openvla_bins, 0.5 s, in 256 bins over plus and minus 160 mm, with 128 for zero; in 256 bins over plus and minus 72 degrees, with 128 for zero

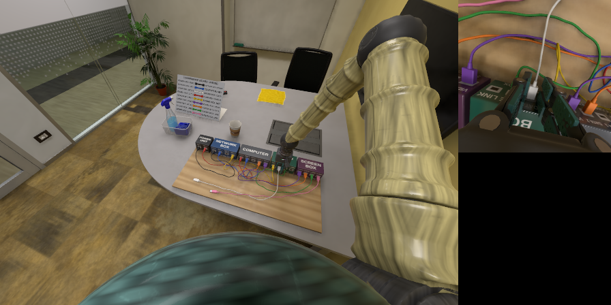R 297 94 1003, 1 66 75, -95 -23 21, 23. Camera 887, 0 -66 -75

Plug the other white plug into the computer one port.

49 119 97 128 107 103 59
